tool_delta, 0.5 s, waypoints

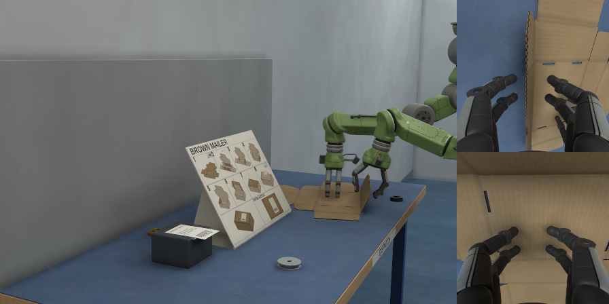R 386 492 2026, -1 100 0, -20 0 -98, 46, tips 19 -31 147, 18 31 147, -18 31 147, -18 -31 147. L 475 454 1891, -26 96 6, -94 -27 21, 49, tips 18 31 146, 18 -34 146, -18 -34 146, -18 30 146. Base. Camera 1350, 0 17 99, 100 0 0

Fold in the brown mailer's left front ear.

R504499517501501501502t500502500i500502502m500504501r500500501 L501504487501500498498t500500500i500503500m500503500r500501500 B500500500
